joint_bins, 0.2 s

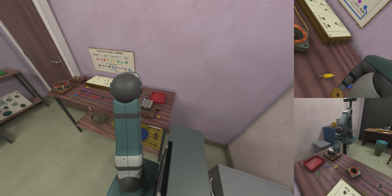R joints 71 19 107 18 0, 261 -532 92, 0 1 -100, 33 -94 -1, 11, tips 15 26 124, 16 61 126, 7 44 65. Torso joints 486. Base. Head -72 39. Camera -34 91 650, 24 -74 -63, -95 -31 0

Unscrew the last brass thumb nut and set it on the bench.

127 139 135 109 127 0 128 128 128 128 128 128 128 129 128 128 128 128 128 128 128
